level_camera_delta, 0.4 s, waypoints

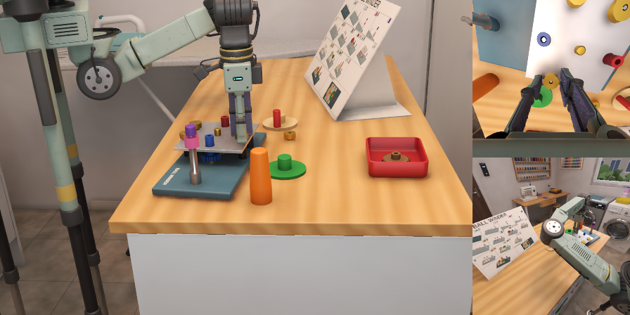R -15 396 1052, 0 100 1, 0 -1 100, 33. Base. Camera 473, -3 40 92, 100 6 0

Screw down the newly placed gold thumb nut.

R500499499500388499500 B500500500
